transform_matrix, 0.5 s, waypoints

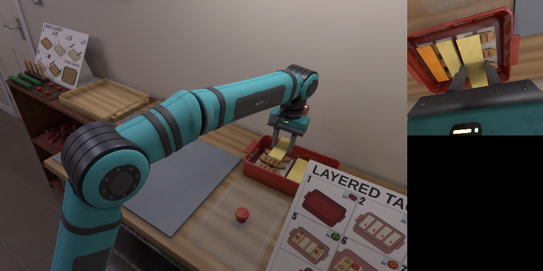R 823 56 105, 0 1 -100, -37 93 1, 41. Camera 208 -360 620, 48 67 -57, 82 -56 3
matrix: -0.928 -0.371 0.000 0.823 -0.371 0.928 0.007 0.056 -0.002 0.007 -1.000 0.105; gripper: 0.041

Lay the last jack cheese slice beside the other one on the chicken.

matrix: -0.930 -0.369 0.003 0.828 -0.369 0.930 0.000 0.043 -0.003 -0.001 -1.000 0.091; gripper: 0.039
